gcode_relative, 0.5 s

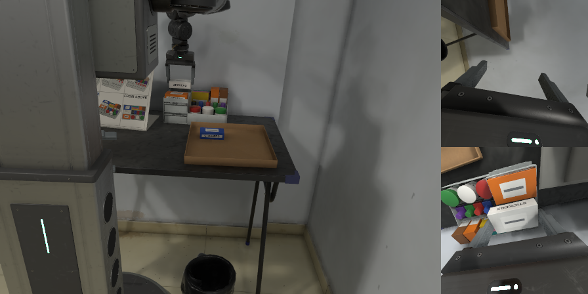R 680 -183 891, 13 -1 -99, 4 100 0, 91. L 81 -56 826, 30 -95 -9, -30 -18 94, 110. Base. Camera -674 -302 1193, 91 -5 -41, -2 -100 6

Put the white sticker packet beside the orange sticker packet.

T1 G91 G1 X8.1 Y5.9 Z-3.0 A0.4 B-0.1 C-0.2 S88.6
